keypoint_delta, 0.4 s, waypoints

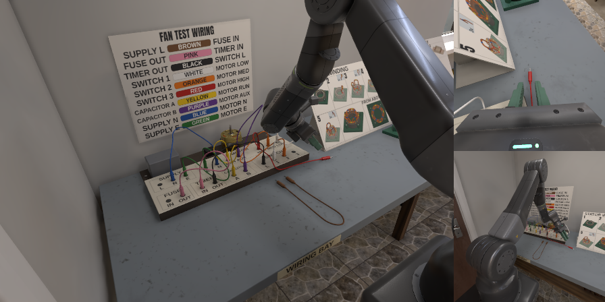R 272 441 777, 62 77 16, 25 0 -97, 24. Base. Camera 1335, -4 49 87, 100 9 0

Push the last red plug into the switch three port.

R531544512506497494502496493 B500500500
